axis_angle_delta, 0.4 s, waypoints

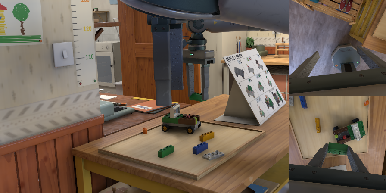R 534 -590 942, 0 0 -100, 75 -66 0, 63. L 515 87 1090, 0 0 -100, 0 -100 0, 128. Base. Camera 404 717 1212, 24 -95 -20, -97 -24 -5

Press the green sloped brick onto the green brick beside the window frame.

right position: 5.2 -0.2 0.0; rotation: -0.01 -0.01 -1.00 28.5; gripper: 5.0
left position: 0.0 0.0 0.0; rotation: -0.90 -0.44 0.00 0.1
base: 0.0 0.0 0.0
